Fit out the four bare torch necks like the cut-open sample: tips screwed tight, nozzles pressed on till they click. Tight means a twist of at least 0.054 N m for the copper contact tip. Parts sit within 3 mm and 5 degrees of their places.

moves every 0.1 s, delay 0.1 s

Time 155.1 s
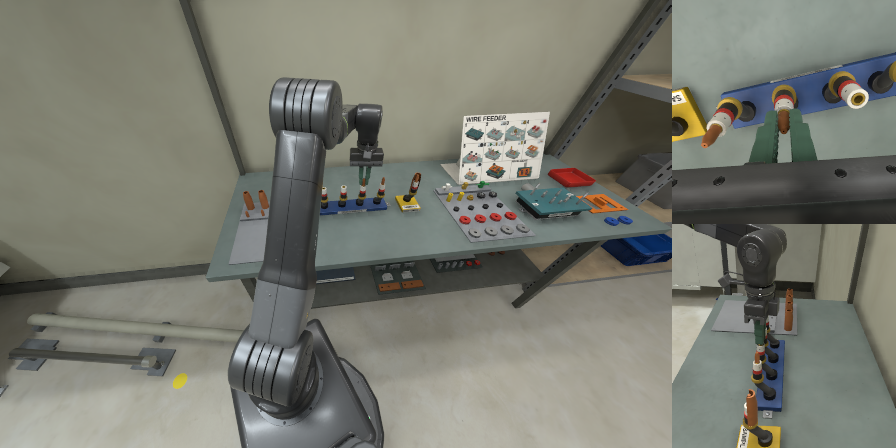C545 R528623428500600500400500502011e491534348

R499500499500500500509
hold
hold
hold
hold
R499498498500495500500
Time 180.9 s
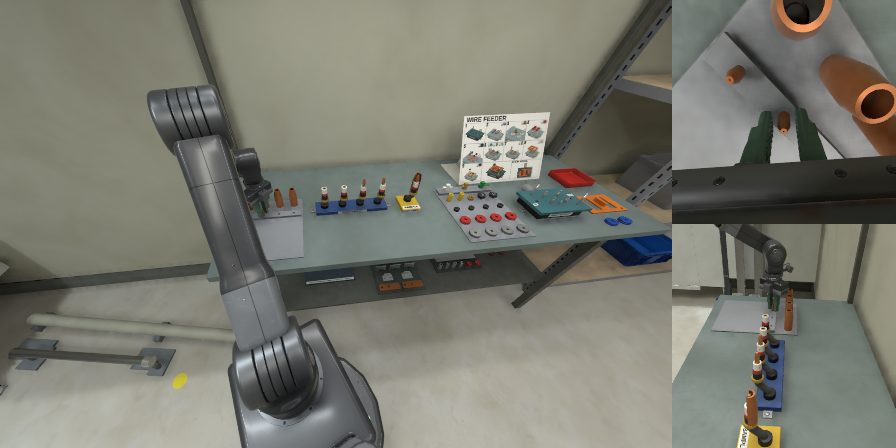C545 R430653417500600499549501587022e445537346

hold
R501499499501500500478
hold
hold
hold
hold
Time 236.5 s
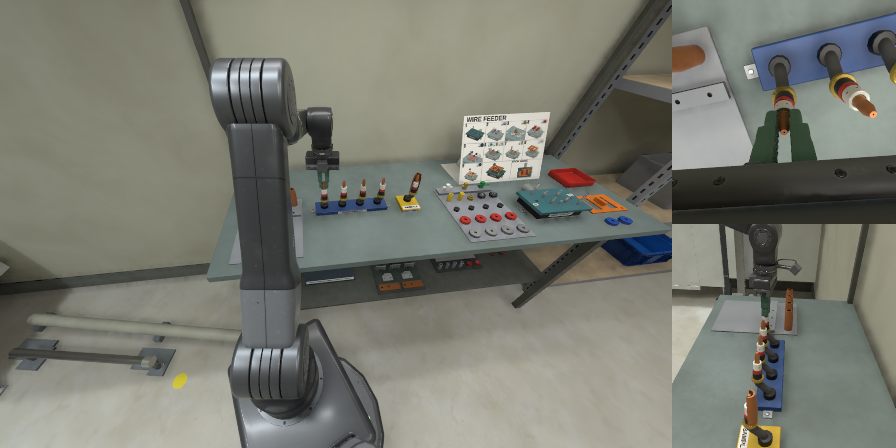C545 R491623423500600500599500489010e475527339

R499499497500557500500
R499499497499557500500
R499499497499556500500
R499499498500556500500
R499499498500556500500
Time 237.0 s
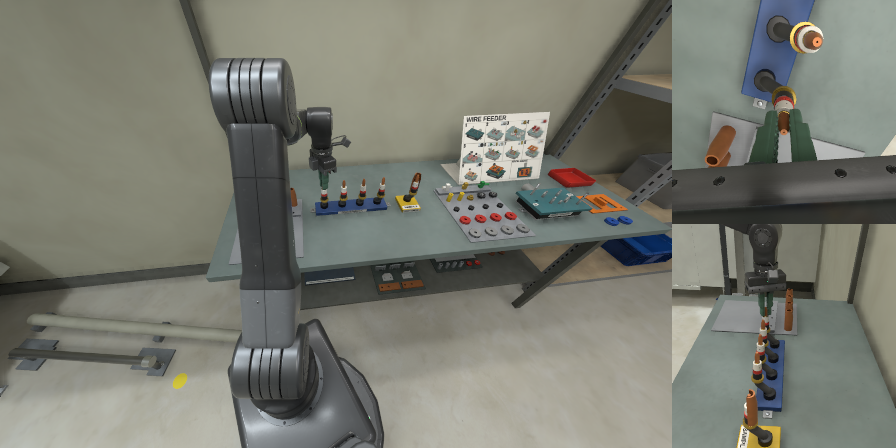C545 R491623423500600500540500409010e474527339

R499499498500556501500
R499499498500556501500
R499499498500556500500
R499499498500557500500
R499499498500557500500
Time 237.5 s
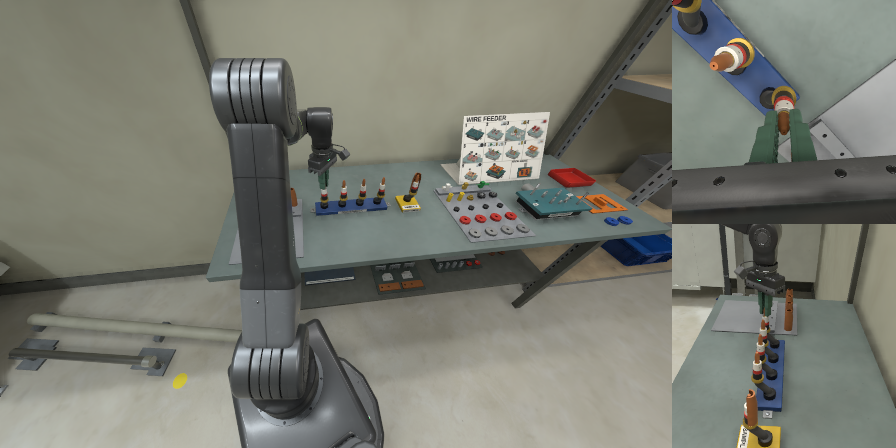C545 R491623423500600500442500419010e474527339

R499499499500556500500
R499499499500543500500
R499499499500522500500
hold
hold
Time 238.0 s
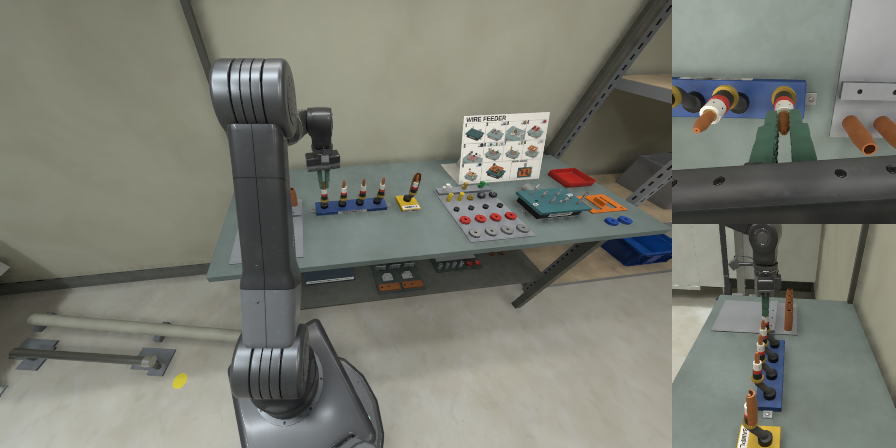C544 R491623423500600500403500477010e474527340

hold
R499499499500500500514
R499499499500500500510
hold
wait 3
R500499498500487500500
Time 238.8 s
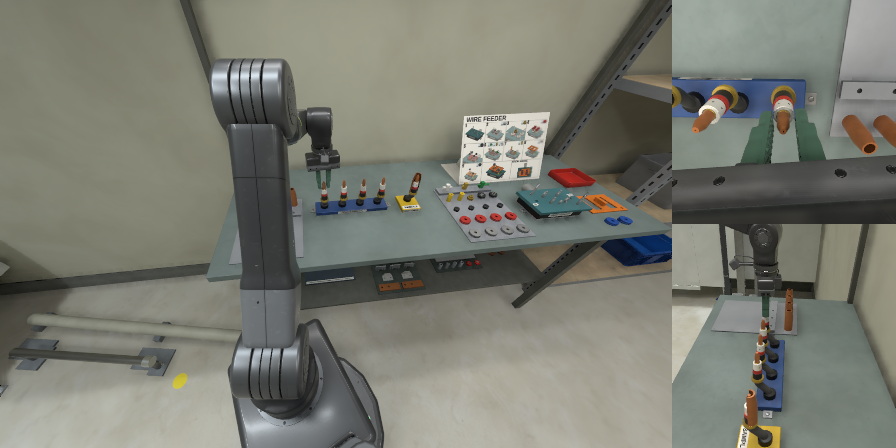C545 R491623423500600500403500477020e474527340

R500499498500465500500
R500499498501450500500
R500498499501445500500
R500498498500444500500
R500499499500443500500
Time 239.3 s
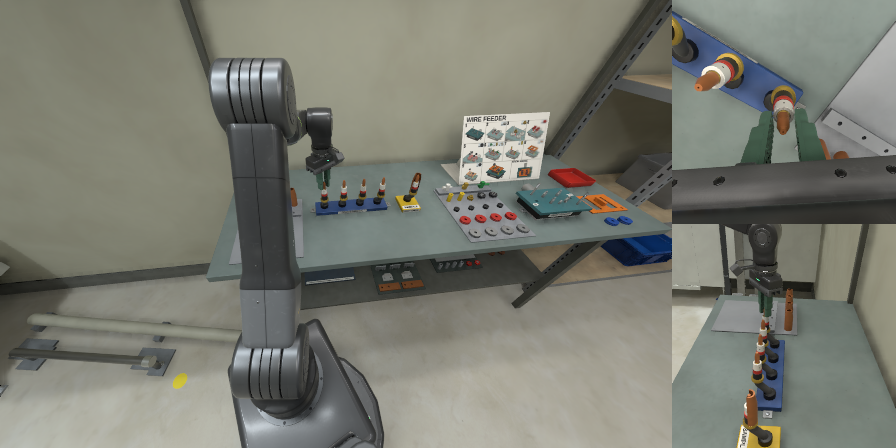C545 R491623423500600500436500424020e474527339

R499499499500443500500
R499499498500444500500
R500499498500444500500
R500499498500444500500
R500499499500444500500
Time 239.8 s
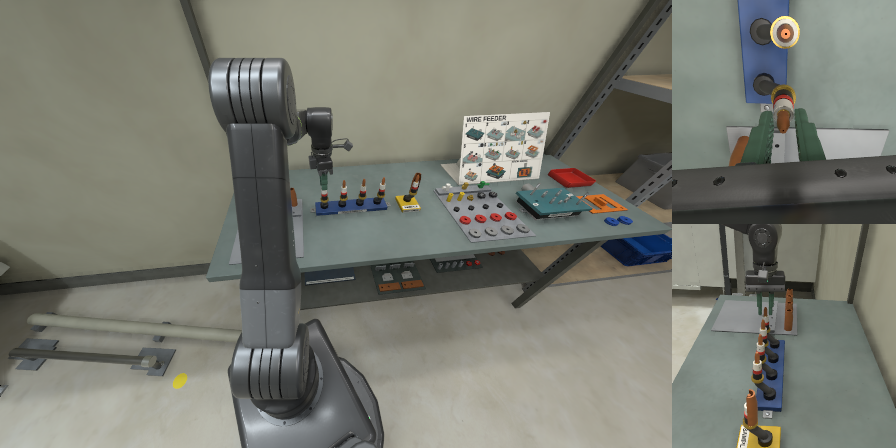C545 R491623423500600500534500406020e475527339

R499499499500444500500
R500499499500444500500
R500499498500443500500
R500499498500456500500
R499499498500478500500
